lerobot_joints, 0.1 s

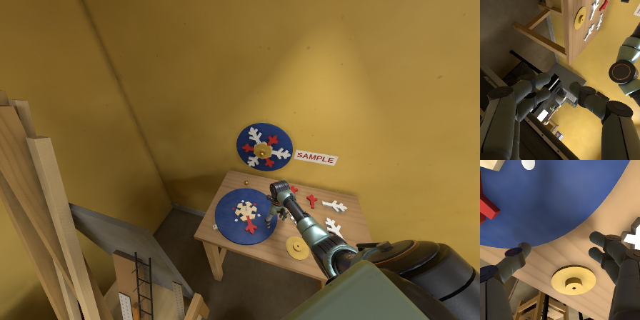R joints 14 22 71 21 -92 77, 457 -407 901, -10 0 -99, 10 -100 -1, 77, tips 0 -48 146, 12 46 146, -12 47 146. L joints -49 -1 141 -123 94 -69, 155 35 1089, -4 -85 -53, 34 -51 79, 25, tips 0 21 145, 12 -20 147, -12 -20 147. Torso joints 917. Base. Head -26 39. Camera 129 -39 1690, 70 -34 -63, -44 -90 0
{"right_j1.pos": 13.9, "right_j2.pos": 21.9, "right_j3.pos": 70.6, "right_j4.pos": 20.6, "right_j5.pos": -91.7, "right_j6.pos": 77.4, "right_grip.pos": 61, "right_thumb_x.pos": 0.0, "right_thumb_y.pos": -47.6, "right_thumb_z.pos": 145.7, "right_index_x.pos": 11.5, "right_index_y.pos": 46.3, "right_index_z.pos": 146.5, "right_middle_x.pos": -11.5, "right_middle_y.pos": 46.8, "right_middle_z.pos": 146.5, "left_j1.pos": -48.9, "left_j2.pos": -1.4, "left_j3.pos": 140.5, "left_j4.pos": -122.6, "left_j5.pos": 94.2, "left_j6.pos": -69.3, "left_grip.pos": 20, "left_thumb_x.pos": 0.0, "left_thumb_y.pos": 21.3, "left_thumb_z.pos": 145.4, "left_index_x.pos": 11.5, "left_index_y.pos": -20.4, "left_index_z.pos": 146.8, "left_middle_x.pos": -11.5, "left_middle_y.pos": -20.4, "left_middle_z.pos": 146.8, "t1.pos": 917.3, "forward.pos": 0.0, "left.pos": 0.0, "turn_left.pos": 0.0, "pan.pos": -25.8, "tilt.pos": 39.0}

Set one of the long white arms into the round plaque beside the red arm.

{"right_j1.pos": 8.6, "right_j2.pos": 31.4, "right_j3.pos": 71.8, "right_j4.pos": 31.0, "right_j5.pos": -86.2, "right_j6.pos": 80.0, "right_grip.pos": 62, "right_thumb_x.pos": 0.0, "right_thumb_y.pos": -47.2, "right_thumb_z.pos": 145.0, "right_index_x.pos": 11.5, "right_index_y.pos": 46.2, "right_index_z.pos": 146.4, "right_middle_x.pos": -11.5, "right_middle_y.pos": 47.2, "right_middle_z.pos": 146.5, "left_j1.pos": -48.9, "left_j2.pos": -1.4, "left_j3.pos": 140.5, "left_j4.pos": -122.6, "left_j5.pos": 94.2, "left_j6.pos": -69.3, "left_grip.pos": 20, "left_thumb_x.pos": 0.0, "left_thumb_y.pos": 21.2, "left_thumb_z.pos": 145.7, "left_index_x.pos": 11.5, "left_index_y.pos": -20.8, "left_index_z.pos": 146.9, "left_middle_x.pos": -11.5, "left_middle_y.pos": -20.8, "left_middle_z.pos": 146.9, "t1.pos": 917.4, "forward.pos": 0.0, "left.pos": 0.1, "turn_left.pos": 0.0, "pan.pos": -25.6, "tilt.pos": 39.0}
